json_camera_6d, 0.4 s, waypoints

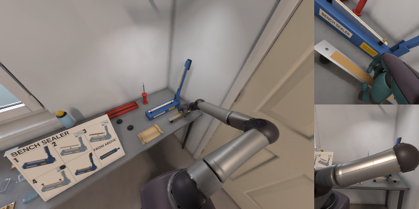R 215 86 929, -2 71 70, -56 -59 58, 15, tips 17 25 107, 17 67 108, 7 45 63, -10 42 56, -22 41 51. Base. Camera 1460, 0 -74 -67
{"arm": {"position": [0.215, 0.086, 0.929], "rotation": [-0.829, 0.378, -0.412, -0.559, -0.589, 0.584], "gripper": 0.015, "thumb": [0.017, 0.025, 0.107], "index": [0.017, 0.067, 0.108], "middle": [0.007, 0.045, 0.063], "ring": [-0.010, 0.042, 0.056], "little": [-0.022, 0.041, 0.051]}, "base": [0.000, 0.000, 0.000]}

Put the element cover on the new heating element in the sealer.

{"arm": {"position": [0.133, 0.044, 0.906], "rotation": [-0.824, 0.417, -0.384, -0.567, -0.583, 0.582], "gripper": 0.000, "thumb": [0.017, 0.030, 0.105], "index": [0.018, 0.060, 0.106], "middle": [0.007, 0.045, 0.063], "ring": [-0.011, 0.043, 0.055], "little": [-0.022, 0.042, 0.050]}, "base": [0.000, 0.000, 0.000]}
